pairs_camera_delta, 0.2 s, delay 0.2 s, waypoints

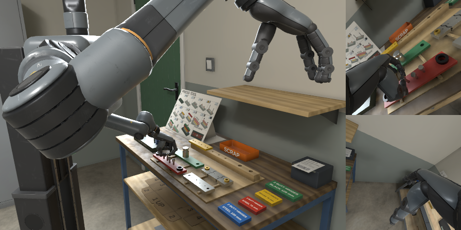R 199 -74 481, 3 96 27, 100 0 -9, 96, tips 17 -13 122, 29 106 123, 6 107 125, -18 107 121. L -26 200 1295, 3 96 26, -85 16 -49, 2, tips 17 -32 107, 25 -56 109, 6 -45 63, -14 -42 56. Base. Camera 590, -3 -96 -27

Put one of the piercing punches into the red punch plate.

R: position x=+0 y=+0 z=+0 | L: position x=+0 y=+5 z=+1 rotation rx=+0.3 ry=+0.0 rz=+0.0 grip=-2 thumb thumb_x=+2 thumb_y=-5 thumb_z=-2 index index_x=+0 index_y=+5 index_z=-3 middle middle_x=+0 middle_y=+0 middle_z=+0 ring ring_x=+0 ring_y=+0 ring_z=+0 | base forward=+0 left=+0 turn_left=-0.1
